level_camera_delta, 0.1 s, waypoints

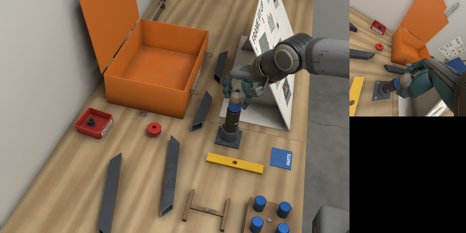R 163 606 655, 0 100 -1, -60 1 80, 38, tips 13 14 105, 20 65 106, 5 65 105. Base. Camera 1608, 2 71 70, 100 -3 0

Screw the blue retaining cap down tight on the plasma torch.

R499499502501471500501t500499500i500500500m500500500 B500500500
